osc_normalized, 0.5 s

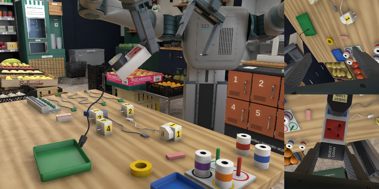R 610 -300 324, -25 29 -92, -91 -39 13, 55. L 514 -159 330, 47 -38 -80, -26 80 -54, 105. Camera 1394 -271 364, -97 -6 -23, -6 100 0

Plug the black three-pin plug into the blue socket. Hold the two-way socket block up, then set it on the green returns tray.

[0.160, -0.446, -0.113, -0.031, -0.240, 0.521, 0.29, -0.001, -0.002, 0.000, 0.000, 0.000, 0.000, -0.64]
